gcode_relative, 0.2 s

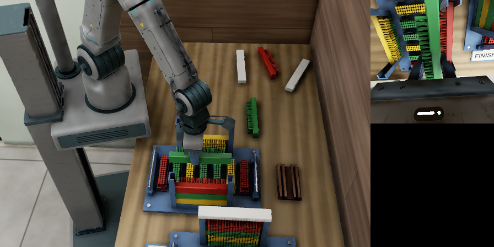R 277 -326 999, 0 1 -100, -25 -97 -1, 33. Base. Camera 166 -1020 1928, 8 65 -75, 98 -18 -4

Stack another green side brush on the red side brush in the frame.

G91 G1 X-1.4 Y-3.9 Z-2.1 A0.0 B0.0 C0.0 S22.6
